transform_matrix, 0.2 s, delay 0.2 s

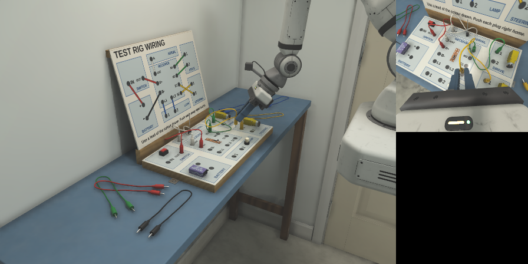R 510 -25 924, 53 31 -79, 50 -86 0, 11. Base. Camera 91 908 1346, 48 -77 -43, -85 -53 0
matrix: 0.684 0.502 0.530 0.510 0.394 -0.865 0.311 -0.025 0.614 -0.004 -0.789 0.924; gripper: 0.011
base: 0.000 0.000 0.000

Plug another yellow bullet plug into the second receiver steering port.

matrix: 0.683 0.503 0.530 0.508 0.396 -0.864 0.311 -0.024 0.614 -0.002 -0.789 0.900; gripper: 0.000
